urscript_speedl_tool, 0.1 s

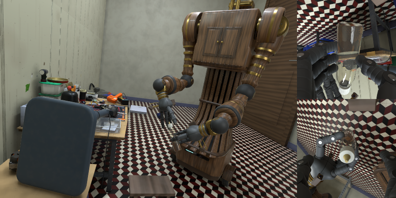R 168 296 863, 38 79 -48, -4 53 85, 120, tips 0 -70 146, 23 102 129, 0 68 148, -23 102 130. L 196 359 826, -68 59 44, -61 -13 -78, 29, tips 0 25 144, 23 -22 145, 0 -22 145, -23 -22 145. Camera 731, 3 20 98, 99 -15 0

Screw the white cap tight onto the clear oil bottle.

speedl(in_tool([0.009, 0.001, -0.004, 0.41, 0.25, -1.08]), a=5) # right
rq_move(47) # right
set_thumb([0.000, 0.020, 0.000]) # right
set_index([0.000, 0.000, 0.000]) # right
set_middle([0.000, -0.036, -0.002]) # right
set_ring([0.000, 0.000, 0.000]) # right
speedl(in_tool([-0.004, 0.002, -0.001, 0.00, 0.00, 0.00]), a=5) # left
rq_move(226) # left
set_thumb([0.000, 0.000, 0.000]) # left
set_index([0.000, 0.000, 0.000]) # left
set_middle([0.000, 0.000, 0.000]) # left
set_ring([0.000, 0.000, 0.000]) # left
